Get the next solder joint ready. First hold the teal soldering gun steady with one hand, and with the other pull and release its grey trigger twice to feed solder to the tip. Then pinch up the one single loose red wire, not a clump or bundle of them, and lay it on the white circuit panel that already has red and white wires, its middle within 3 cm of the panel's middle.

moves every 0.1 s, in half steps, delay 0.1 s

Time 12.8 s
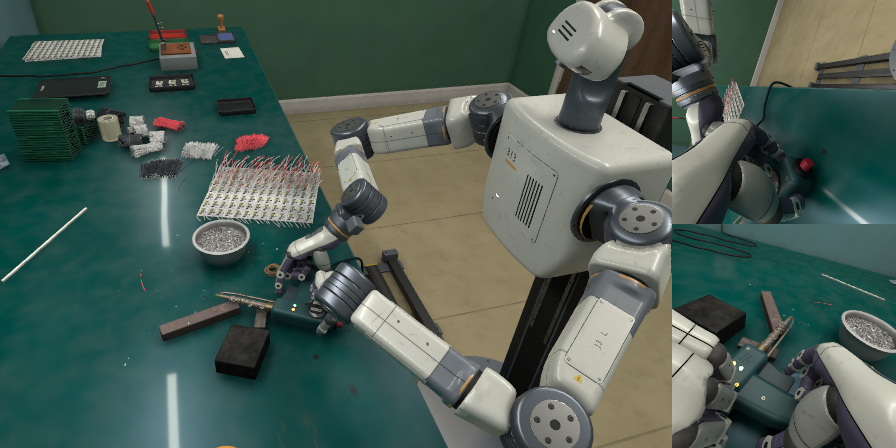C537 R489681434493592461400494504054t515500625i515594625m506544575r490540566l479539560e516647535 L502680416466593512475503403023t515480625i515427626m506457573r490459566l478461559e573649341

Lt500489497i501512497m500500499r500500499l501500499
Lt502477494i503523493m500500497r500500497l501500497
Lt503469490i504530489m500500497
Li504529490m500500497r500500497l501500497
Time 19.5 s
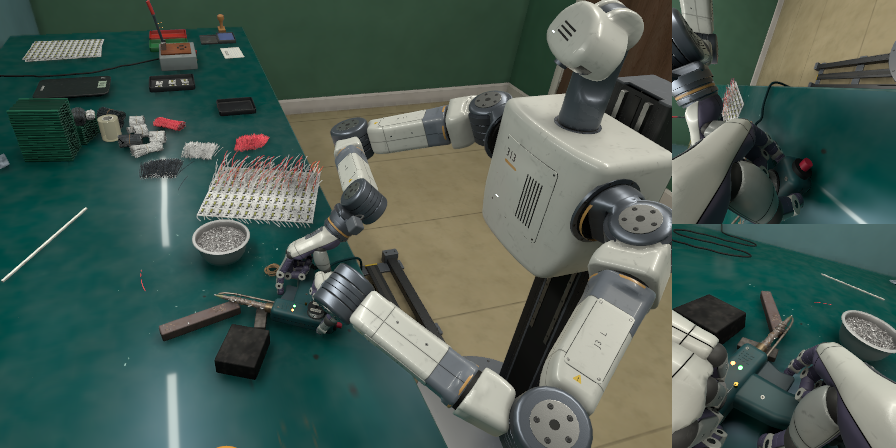C537 R489681434493592461400494504048t515504625i515590625m506544574r490540565l478539559e516647535 L501680415467594512475503403022t515479624i514429625m506455562r490457556l478458551e573649341

hold
hold
Lt502485497i502516496
Rt500498500i500503500 Lt501485497
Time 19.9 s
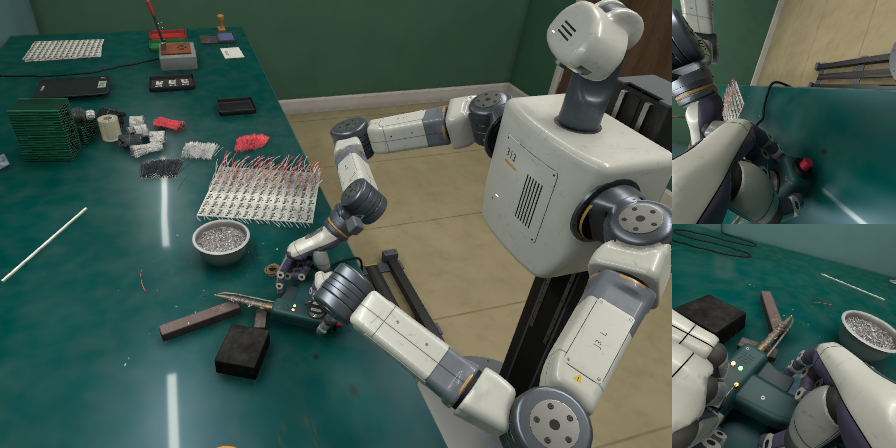C537 R489681434493592461400494504049t515503625i515590625m506544574r490540566l478539559e516647535 L502680416467594512475503403023t515479624i515429625m506455562r490456555l478458551e573649341

Lt500494499i500506499
Ri500502500 Lt500501500i500499500
Lt500503500i500497500
Lt500504500i500495500
Lt500507500i500492500m500501504r500502504l500501503
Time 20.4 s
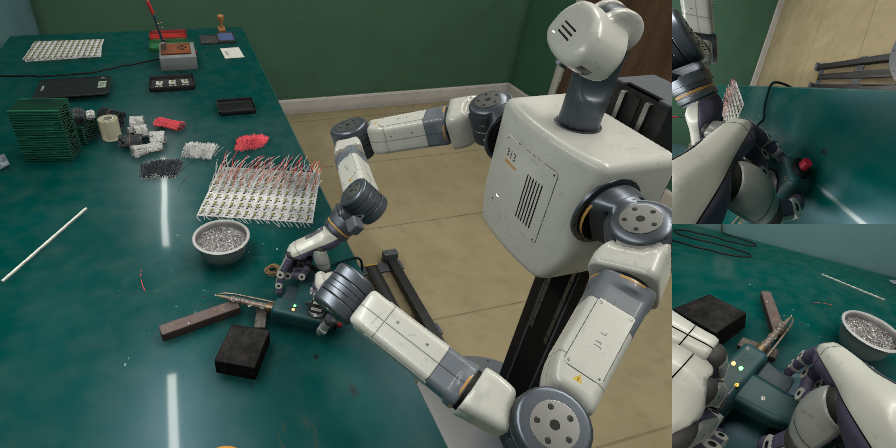C537 R489681434493592461400494504051t515502625i515592625m506544574r490540566l478539559e516647535 L502680415467594512475503403028t515482624i515425625m506455562r490456555l478458551e573649341

Lt500505500i500494500m500502507r500501503
Lm500502507r500502506l501502506
Lm500500506r500501503l500501503
Lm500500505l500500503
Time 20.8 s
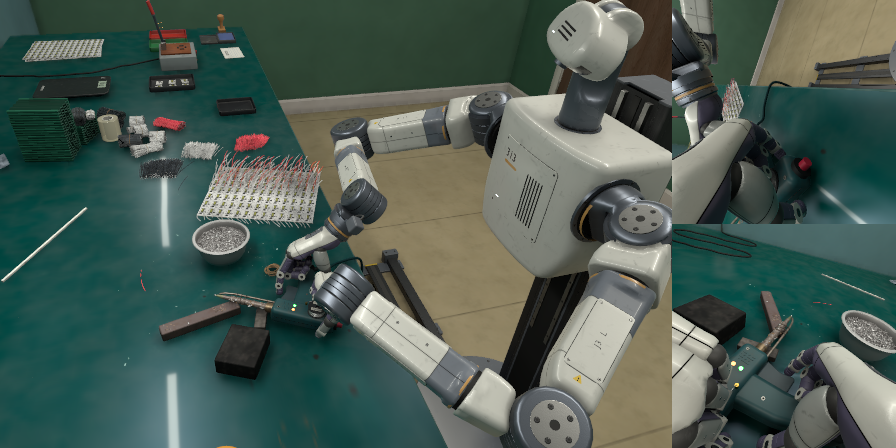C537 R489681434493592461400494504051t515502625i515592625m506544574r490540566l478539559e516647535 L502680415467594512475504403034t515487624i515419625m506457570r490459561l478460556e573649341

L500498500m500500503r500500502l500500502
R500488504 L506484499m500499503
R501472512 L513462494m500499504r500500502
R504452520 L521436486m500499502r500500502l501500501
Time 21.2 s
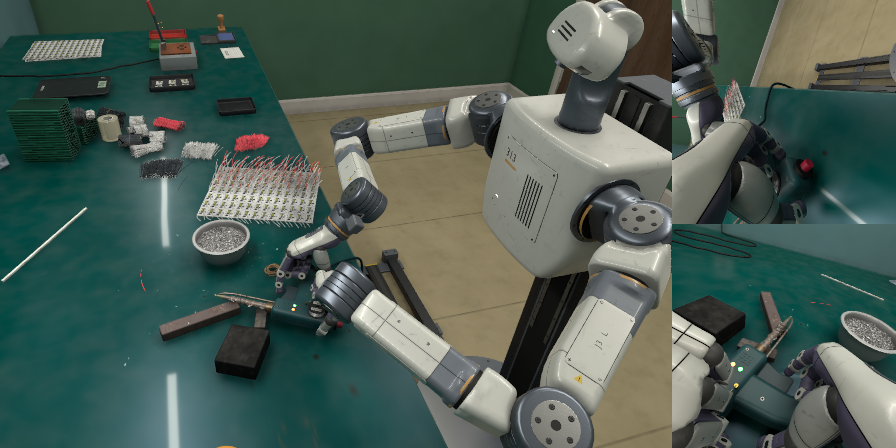C537 R489678435493592461400494504051t515502625i515592625m506544574r490540566l478539559e516646536 L503677415467594512475504403035t515487624i515419625m506456574r490459563l478460558e573648340

R507442523e496470519 L525422475r500500502
R505432524e494462517 L524416459m500500499
R502424522e492454517 L518416442r500501501l500501501
R502418518 L514418430r500501501
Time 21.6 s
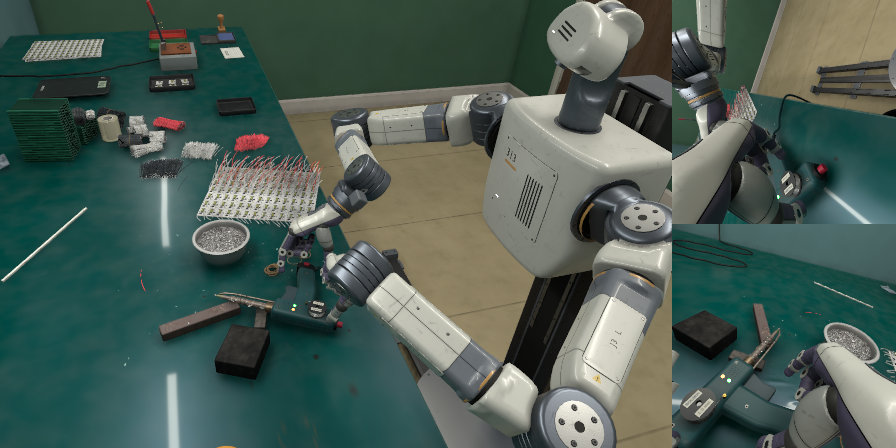C537 R490666440493592461400494504051t515502625i515592625m506544574r490540566l478539559e515639540 L507661408467593512475503403035t515487624i515419625m506456574r490459565l479461559e576641335

R502420514 L514424424
R503428510 L512430426
R501436508 L509438433e520466480
R501448506 L506448445e514468484
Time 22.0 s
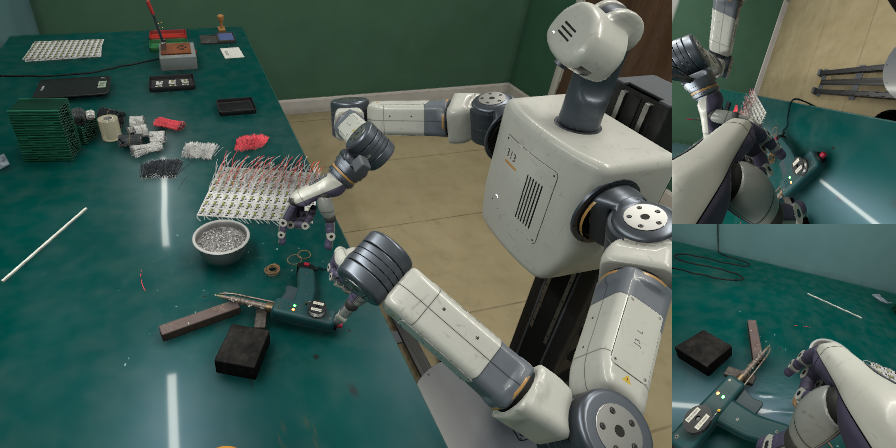C537 R490651442493592461400494504051t515502625i515592625m506544574r490540566l478539559e513632540 L510647393467593512475504403035t515487624i515419625m506456574r490460566l478461560e581634330

R501458506 L505458457
R500472504 L503476473
L501490490
hold
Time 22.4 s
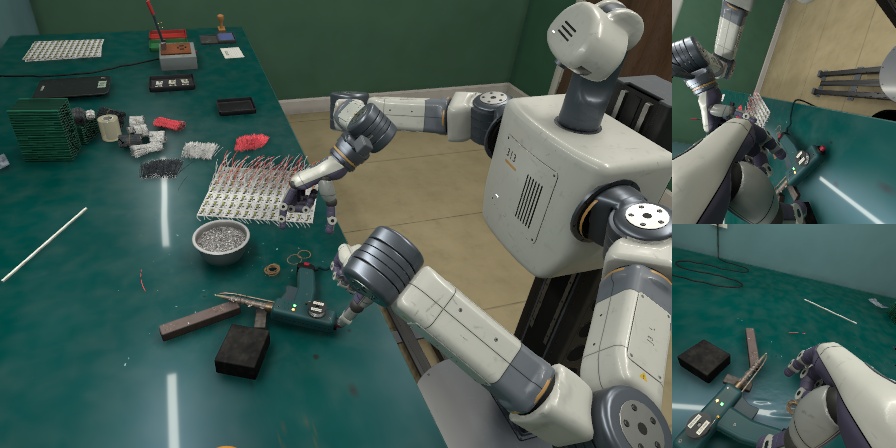C537 R491645443493592461400494504051t515502625i515592625m506544574r490540566l478539559e513629540 L510641387467594512475504403035t515487624i515419625m506456574r490460566l478461560e582631328

L500500500
hold
B500499502
B500495510
B500489524
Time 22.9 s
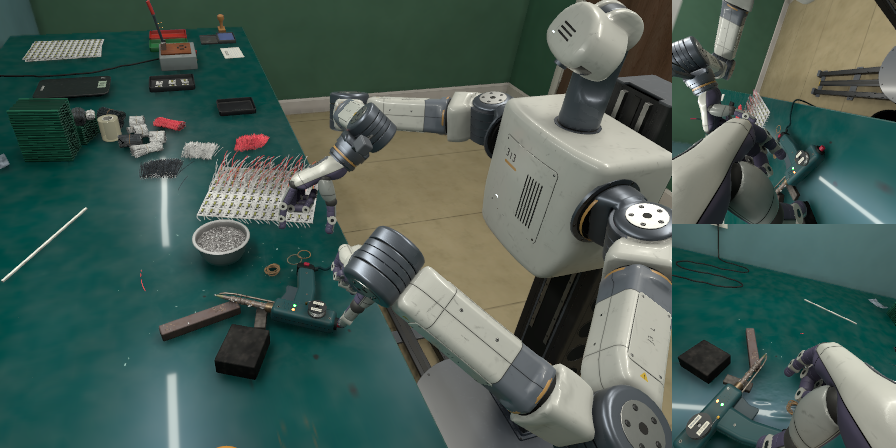C537 R491645442493592461400494503051t515502625i515592625m506544574r490540566l478539559e512629540 L511641387467594512476504403035t515487624i515419625m506456574r490460566l478461560e583631328

B500481538
B499475550
B498470561
B497466569
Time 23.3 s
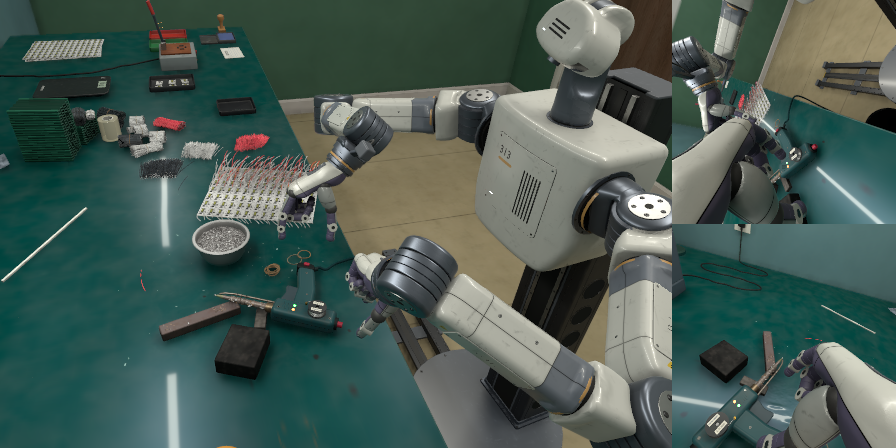C537 R492645433499592461401494489051t515502625i515592625m506544574r490540566l478539559e499629532 L520641381465594507490504401035t515487624i515419625m506456574r490460566l478461560e600631333

B495464573
B492463575
B490463575
B489466571
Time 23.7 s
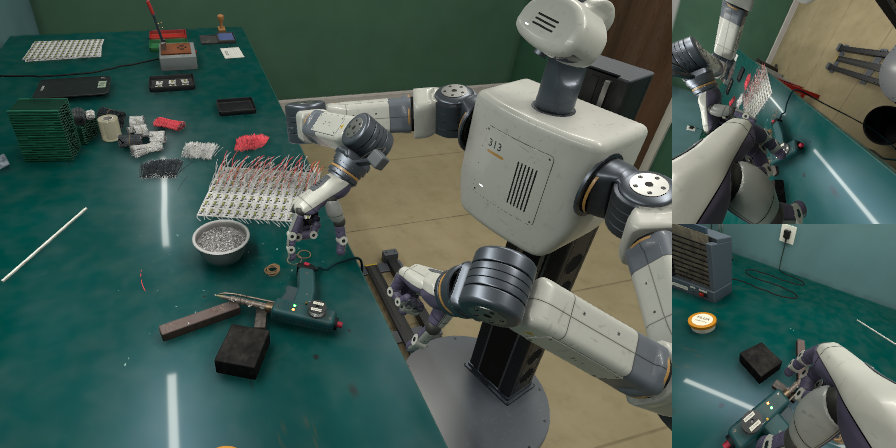C537 R499645421508592462406494467051t515502625i515592625m506544574r490540566l478539559e484629520 L537641377465594499512504401035t515487624i515419625m506456574r490460566l478461560e626631347

B489470564
B489475556
B490481544
B493488530
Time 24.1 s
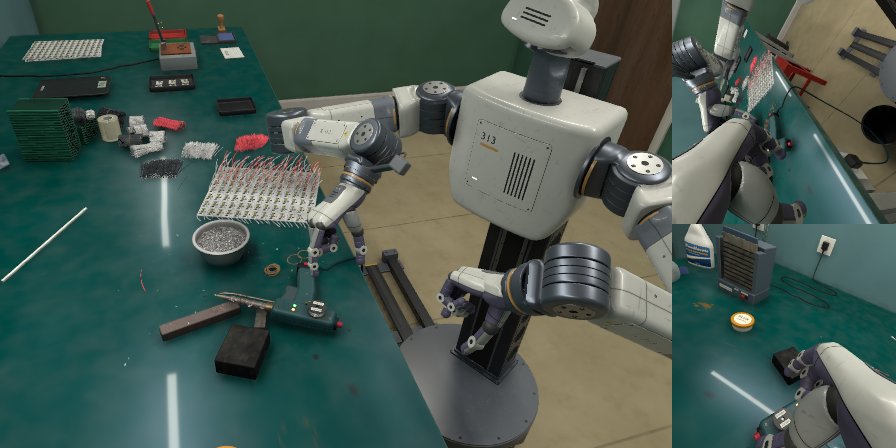C537 R508645414514592463413494452051t515502625i515592625m506544574r490540566l478539559e477629508 L554641377465594493528504404035t515487624i515419625m506456574r490460566l478461560e646631363

B496494516
hold
hold
hold
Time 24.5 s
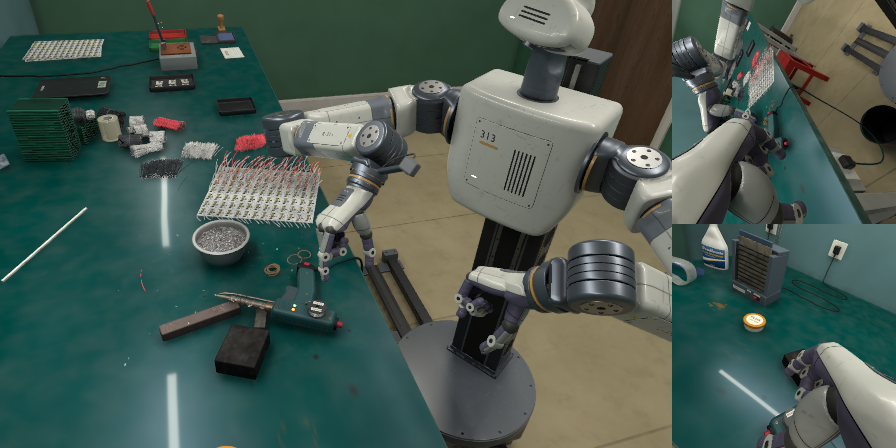C537 R510645413515592464414494449051t515502625i515592625m506544574r490540566l478539559e476629506 L557641377466594492531504405035t515487624i515419625m506456574r490460566l478461560e649631365

hold
hold
Rt500499500i500501500
Rt500496500i500504500
Rt500492500i500509500
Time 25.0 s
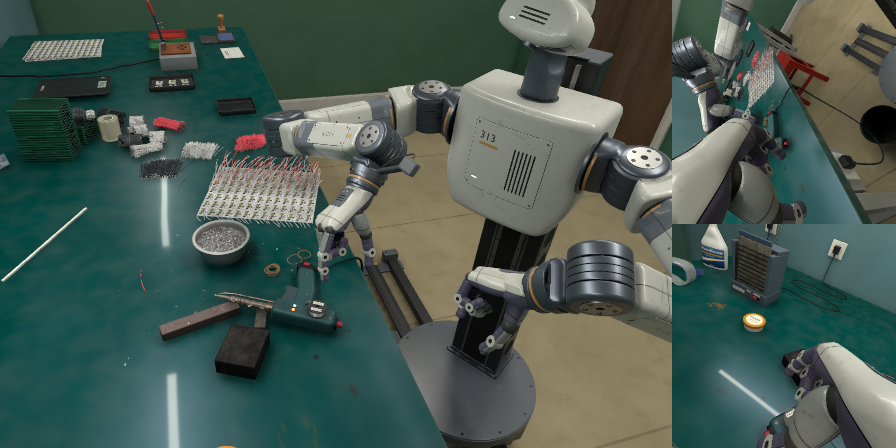C537 R510645413515592464414494450052t515501625i515593625m506544574r490540566l478539559e476629506 L557641377466594492531504405035t515487624i515419625m506456574r490460566l478461560e649631365

Rt500489499i500511499
Rt500490498i500508498
hold
hold
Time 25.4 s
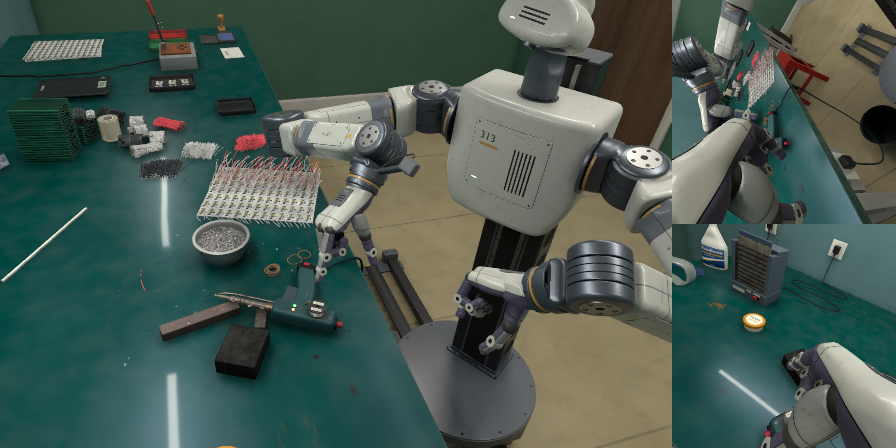C537 R510645413515592464414494450069t515489623i515603625m506544574r490540566l478539559e476629506 L557641377466594492531504405035t515487624i515419625m506456574r490460566l478461560e649631365

hold
hold
R479506507502498501500t500512502i500488501
R454510517505498503500
R428516525507496504500t500513500i500489498
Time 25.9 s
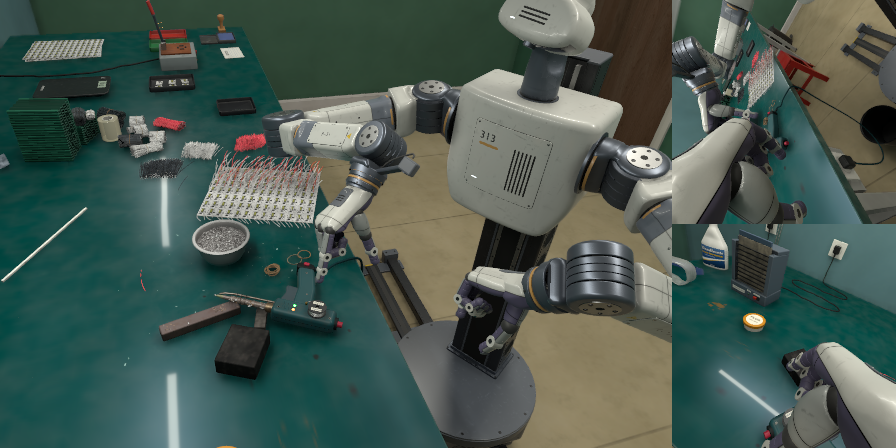C537 R508646414515592465414494449060t515494624i515595626m506544574r490540566l478539559e476629510 L557641376466594492531504405035t515487624i515419625m506456574r490460566l478461560e649631365

R416520530506496505500t500509495i500492489
R405524534508494506500t500510490i501489482
R400524535508494506500t501512483i501490485
R397524536509494504500t501510487i501490493e500492572
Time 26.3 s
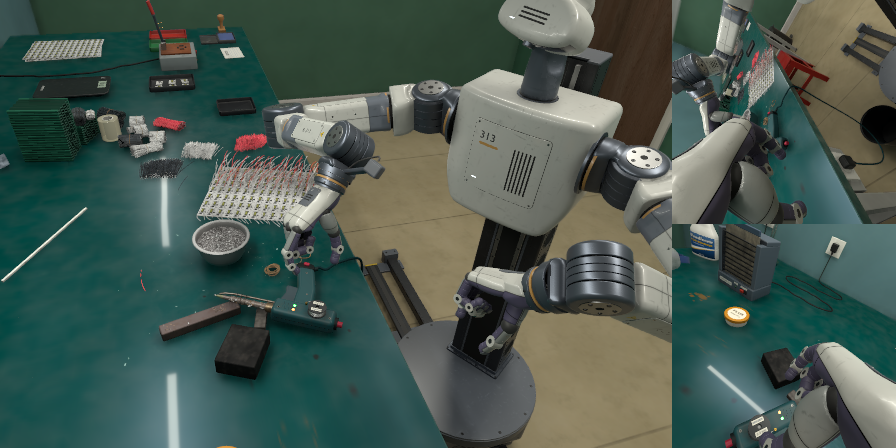C537 R491650420512595470416494446038t515509618i516579611m506544574r490540566l478539559e475630524 L557641377466594492531504405035t515487624i515419625m506456574r490460566l478461560e649631365

R400524535508494506500t501512492i501490499e502490563
R398524535510494507500t501510497i502488500
R398524535510494507500t501512499i501489500
R397524536508496506500i501495500
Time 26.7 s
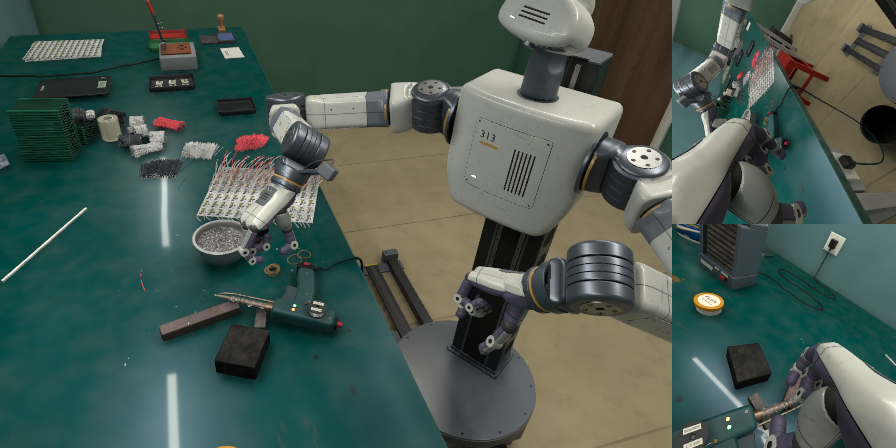C537 R470655427510597477419494442017t517523607i518566608m506544574r490540566l478539559e475628535 L557641377466594492531504405035t515487624i515419625m506456574r490460566l478461560e649631365

R399524537508496506500i500497500
R397526536510494507500t500502500
R398524535510494507500t500498499i501494498m500500499r500500499l501500499
R399524533508494506500t500499500i500499500m500500501r499500500l501500500
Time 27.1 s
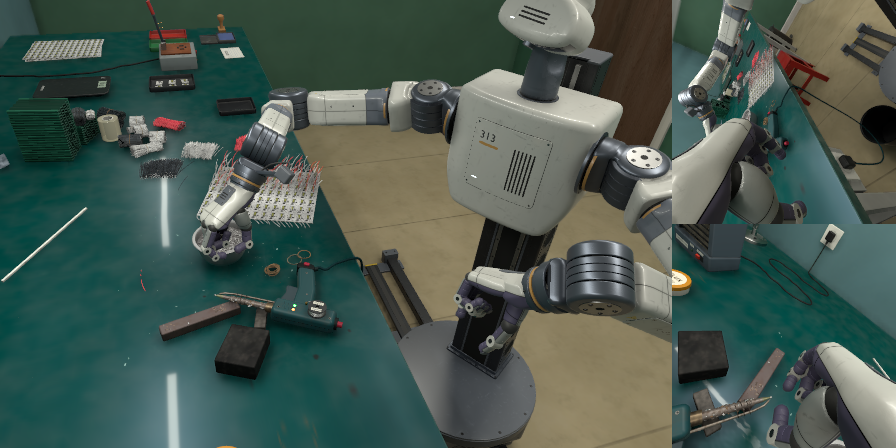C537 R450659434507598483422495438008t517530607i518562608m506544574r490540566l478539559e476628540 L557641377466594492531504405035t515487624i515419625m506456574r490460566l478461560e649631365

R398524535508496506500t501503499i501497499m501500500e500494504
R397524536508494506500t501510496i501493496m500500498r500500498l500500498
R397524536510494507500t500501499i500499499m499500500r501500500l500500501
R400524535510494507500t500500501i499504501m500500501r500500501l500500501
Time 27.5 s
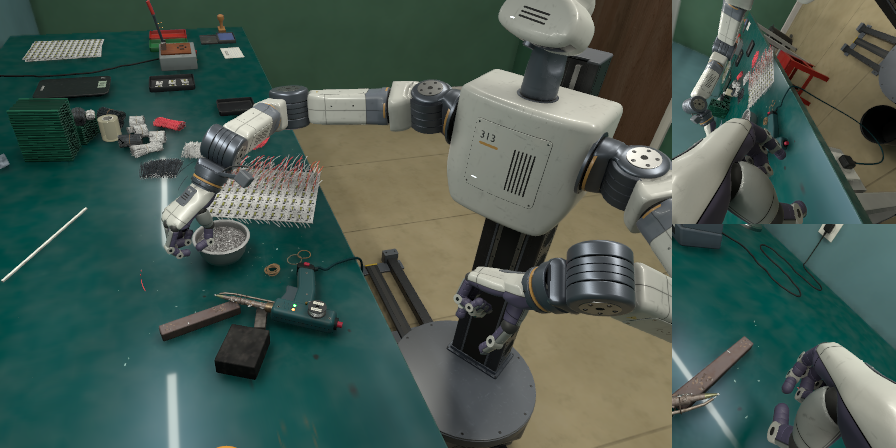C537 R429664442504599489424496435000t518535604i519555605m506543573r490540565l479539558e476628540 L557641377466594492531504405035t515487624i515419625m506456574r490460566l478461560e649631365

R401524534510496507500i499506503m500500502
R409522531508496506500
R417520528506496505500
R430516524506496505500
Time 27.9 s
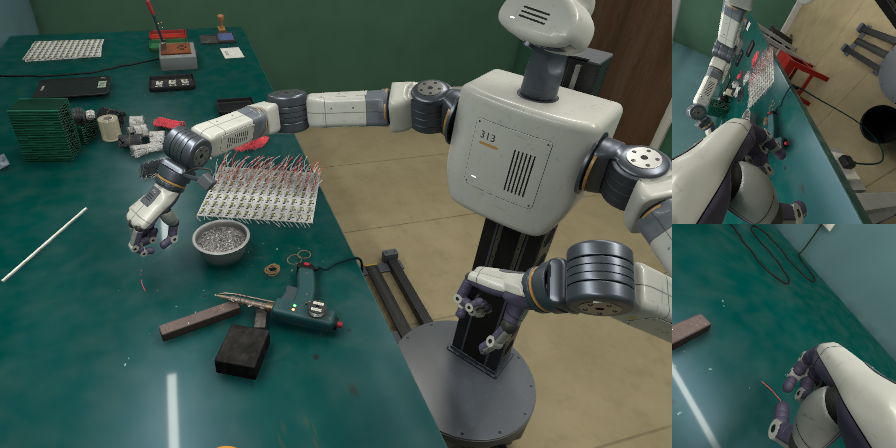C537 R410669448500600495427497432004t518533606i518561608m506543574r490540566l479539560e475629534 L556641377466594492531503405035t515487624i515419625m506456574r490460566l478461560e649631365

R446512520504496504500
R470506512503498504500
R488504505
L502500501
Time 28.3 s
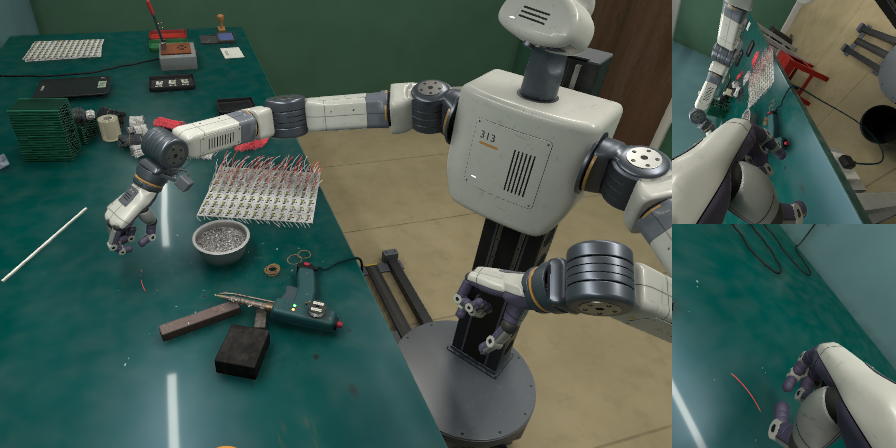C537 R401671452498600498428497430004t518533606i518561608m506543575r490540566l479539560e475629530 L556641377466594492531503405035t515487624i515419625m506456574r490460566l478461560e649631365

R501500498
hold
R499508497
R499524497
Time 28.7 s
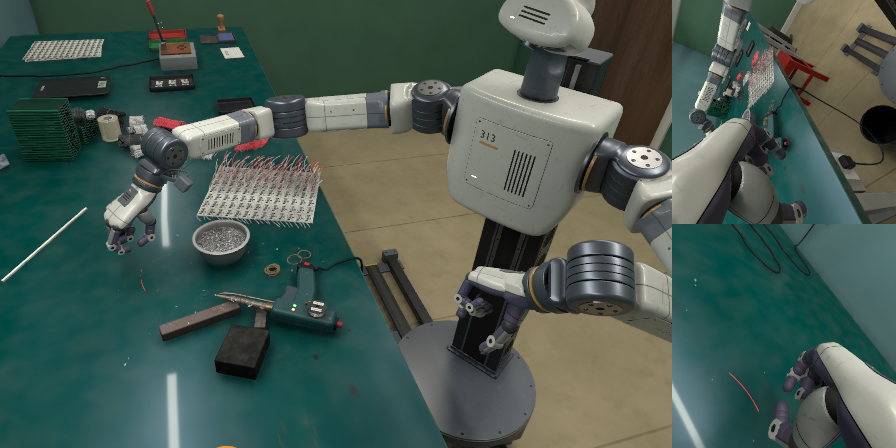C537 R401671452498600498428497431004t518533606i518561608m506543575r490540566l479539560e475630530 L557641377466594492531504405035t515487624i515419625m506456574r490460566l478461560e649631365

R498544495
R496556494500498500500
R496560494e502516487
R498554495
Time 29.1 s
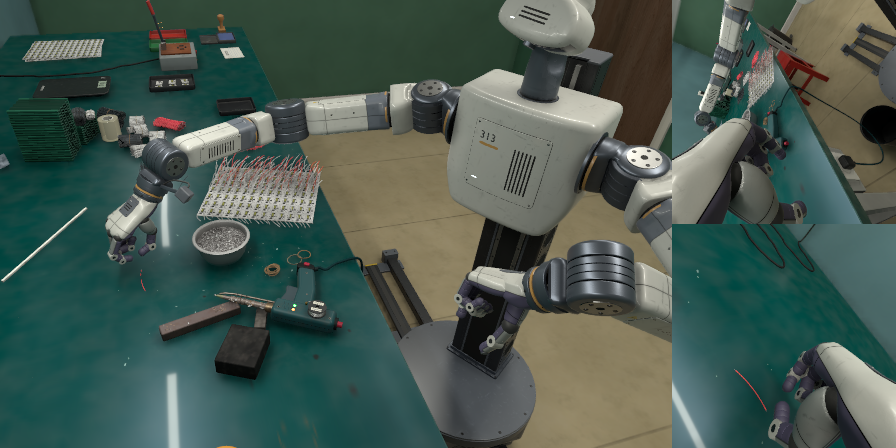C537 R400680451498600498429497430004t518533606i518561608m506543575r490540566l479539560e475633528 L557641377466594492531504405035t515487624i515419625m506456574r490460566l478461560e649631365

R499544497
R500534500
R500522500
hold
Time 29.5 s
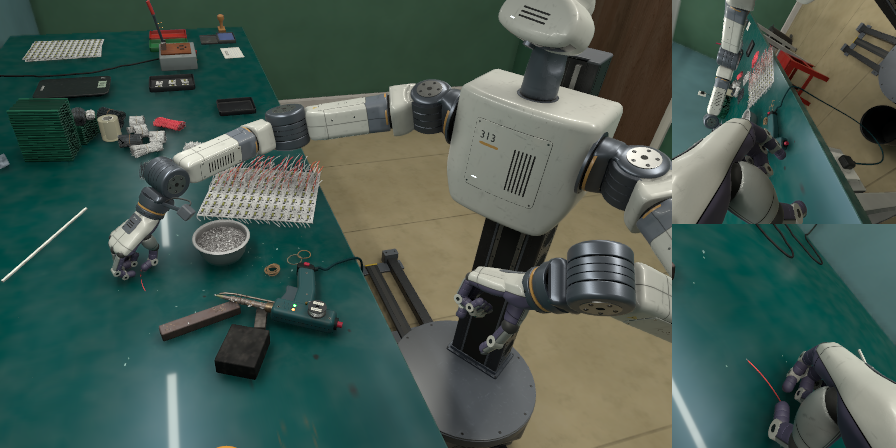C537 R400687450498600498429497430004t518533606i518561607m506543575r490540566l479539560e476635527 L557641377466594492531504405035t515487624i515419625m506456574r490460566l478461560e649631365

Rt500499501
hold
R500512500
Rt500504501i500496501
R500510500
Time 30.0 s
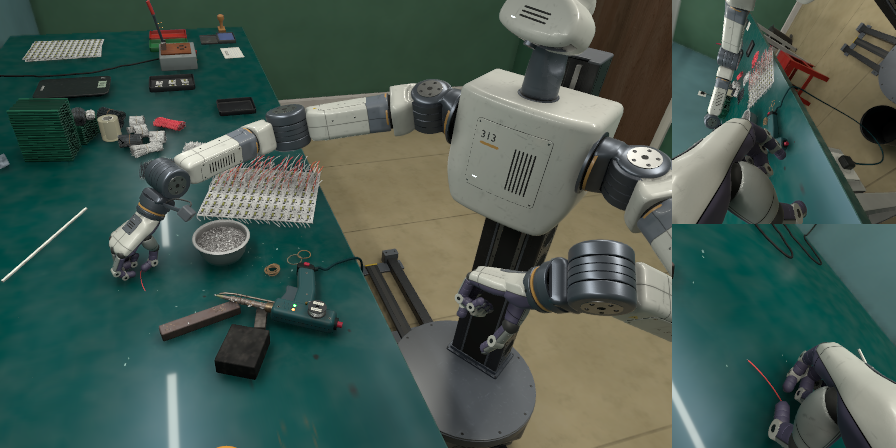C537 R400687450497600497429496430004t518533605i518561607m506543575r490540566l479539560e476635527 L557641377465594492531504405035t515487624i515419625m506456574r490460566l478461560e649631365

R500508500i500496501
Ri501495501
hold
Rt500501500i501495500
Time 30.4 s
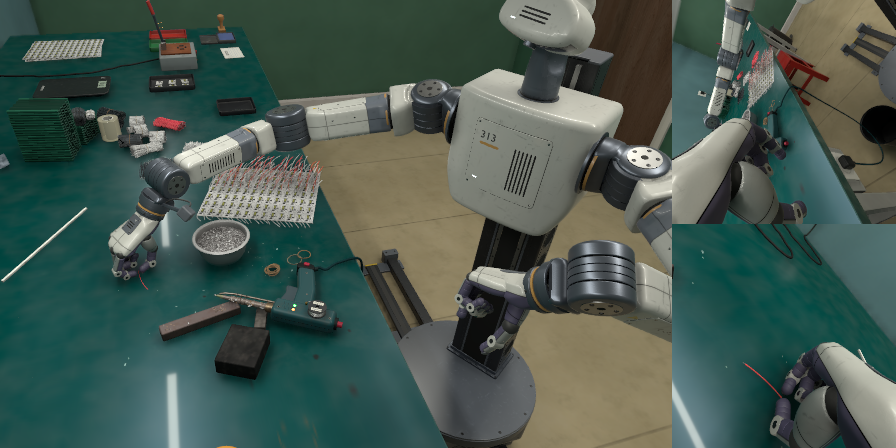C537 R400687450497600497429496430000t518537606i519556608m506543574r490540566l479539560e476635527 L557641377466594492531504405035t515487624i515419625m506456574r490460566l478461560e649631365

Rt500502500i500496500
Rt500503500
Rt500503500
R501502503t500504500
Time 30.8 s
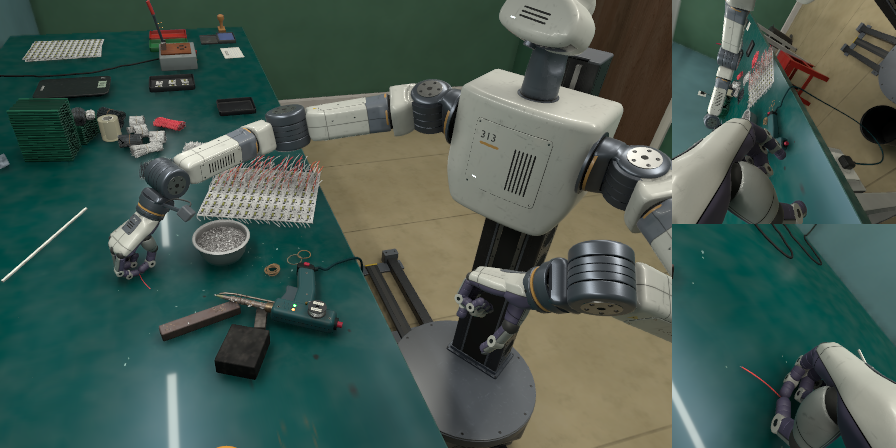C537 R400687450497600497429496430000t518539606i519552607m506543574r490540566l479539560e476635527 L557641377465594492531504405035t515487624i515419625m506456574r490460566l478461560e649631365

R501494503t500502499i500498499
R499482502t501508495i502491495m500500497r500500497l500500498
R500472500t501509494i502490494
R500468500t501510494i502489494m500500497r500500497l501500497
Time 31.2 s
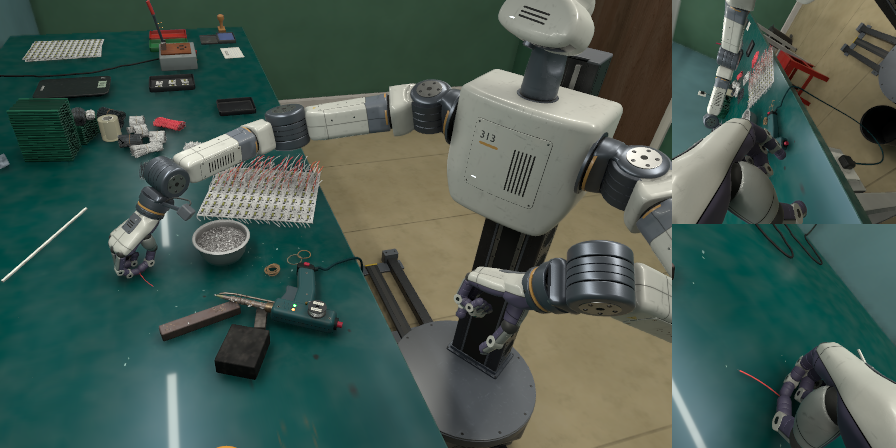C537 R400685450498600498429497430000t518541606i519552608m506543573r490540565l478539559e475634527 L557641377466594492531504405035t515487624i515419625m506456574r490460566l478461560e649631365

R500472500i502490494m500500497r500500497
R500478500t501507496i501493496m500500497r500500497l501501498
R500484500t500504497i500496497r500501498l500501498
R500488500
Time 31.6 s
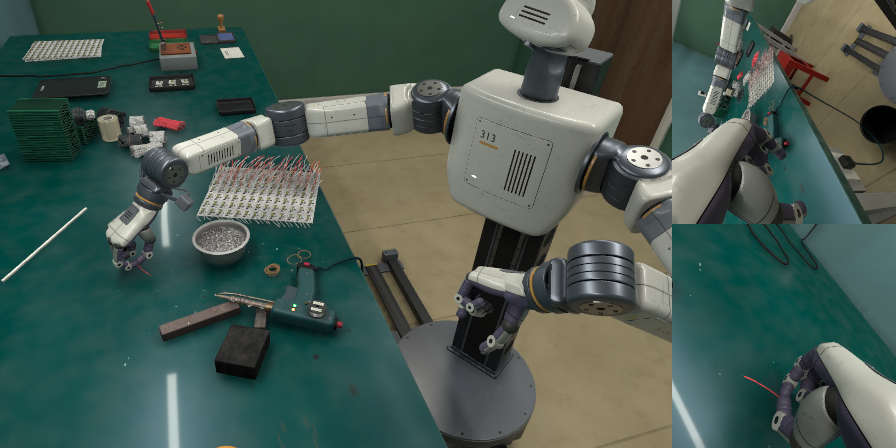C537 R400680450498600498429497430000t518541606i519551608m506543569r490540561l479540556e475633528 L557641377466594492531504405035t515487624i515419625m506456574r490460566l478461560e649631365

Rt500503498m500500501r500501501l500500501
hold
Ri501497498r500500501
hold
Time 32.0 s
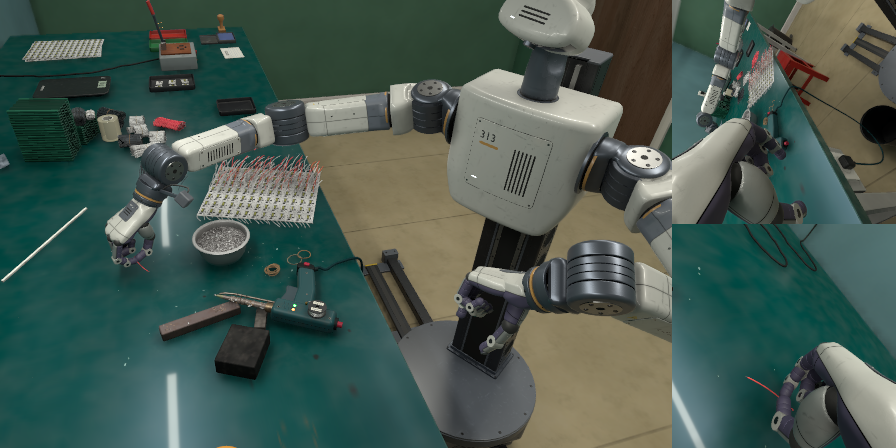C537 R400679450498600498429497430000t518540606i519551608m506543569r490541562l478540556e475632528 L557641377466594492531504405035t515487624i515419625m506456574r490460566l478461560e649631365

R503490504
R509468513m500500501
R515446528
R524432541
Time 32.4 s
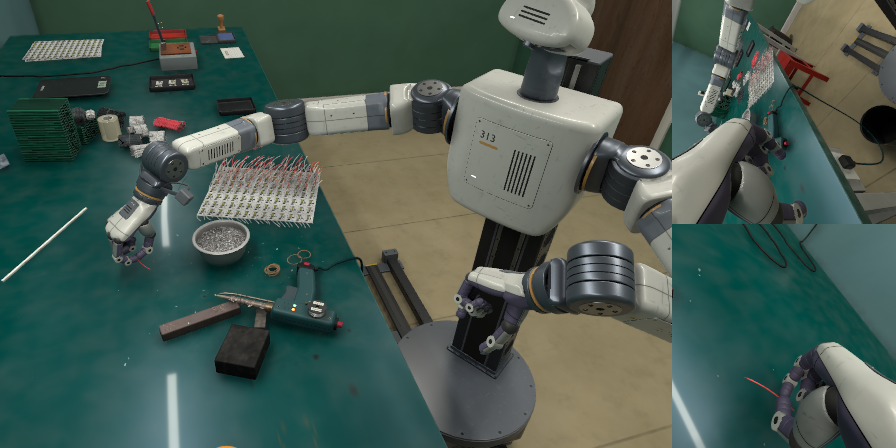C537 R401675452498600498429497430000t518540606i520551608m506543570r490541562l478540556e475630532 L557641377466594492531504405035t515487624i515419625m506456574r490460566l478461560e649631365

R534436557
R546452574e517470597
R555476587
R559494594
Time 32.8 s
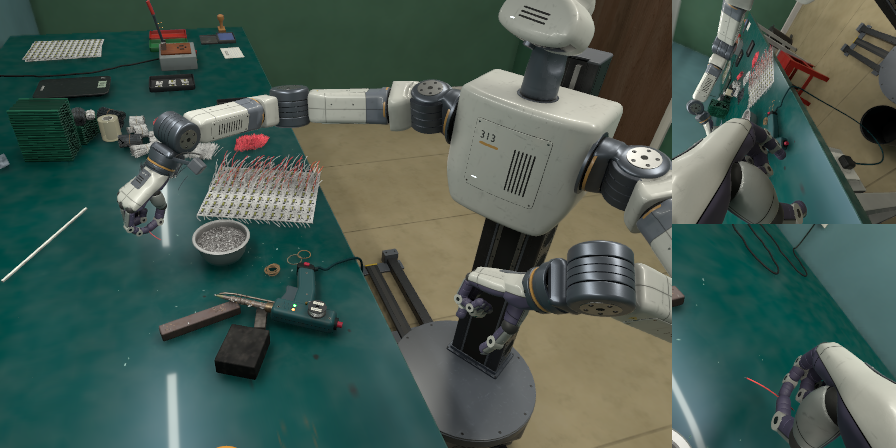C537 R409664464497600498429497430000t518540606i520551608m506543570r490541562l478540556e478625550 L557641377466594492531504405035t515487624i515419625m506456574r490460566l478461560e649631365

R560504596
R559508594
R559508594
R559506594
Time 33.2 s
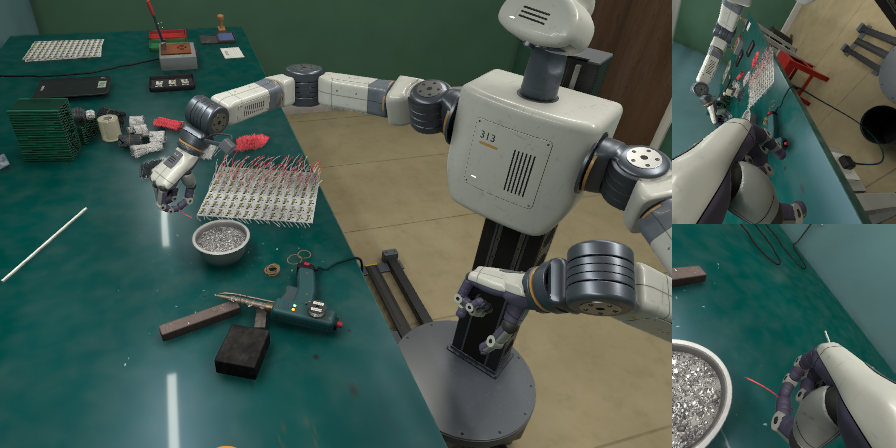C537 R420665482497600498429496430000t518540606i520551608m506543570r490541562l478540556e488620570 L557641377466594492531504405035t515487624i515419625m506456574r490460566l478461560e649631365

R558506595
R560506596
R559508594
R560508596e580456564
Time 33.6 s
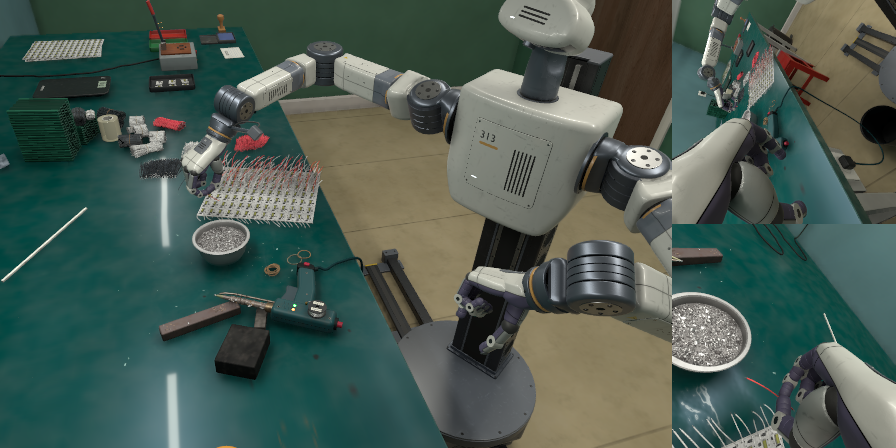C537 R432666501497600498429497430000t518540606i520551608m506543570r490541562l478540556e502610587 L557641377466594492531504405035t515487624i515419625m506456574r490460566l478461560e649631365

R559508594e584462559
R559508594e589468555
R555518592e583468543
R553534586
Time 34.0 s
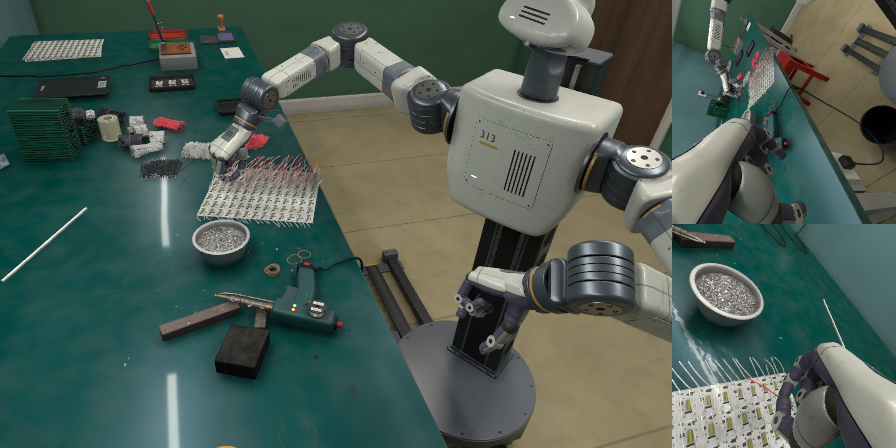C537 R444668520497600498429497430000t518540606i520551608m506543570r490541562l478540556e519603598 L557641377466594492531504405035t515487624i515419625m506456574r490460566l478461560e649631365

R545552576
R536564558
R526566542
R519556529
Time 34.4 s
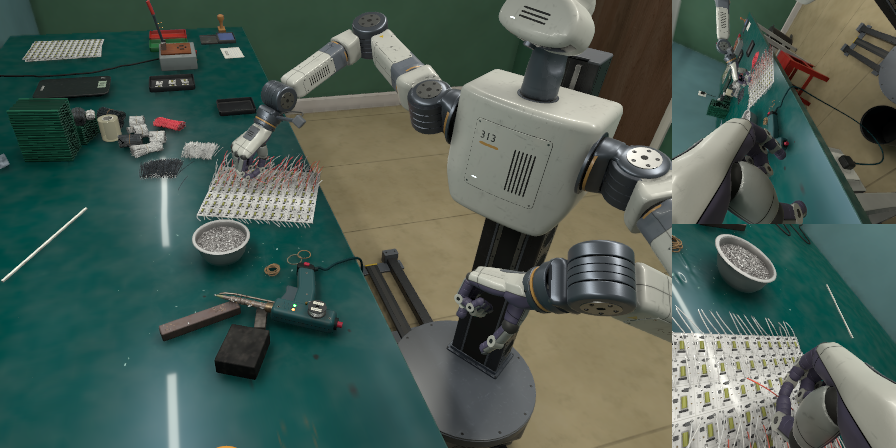C537 R452678534497600498429497430000t518540606i520551608m506543570r490541562l478540556e529600601 L557641377466594492531504405035t515487624i515419625m506456574r490460566l478461560e649631365

R512538521
hold
R501504503
hold
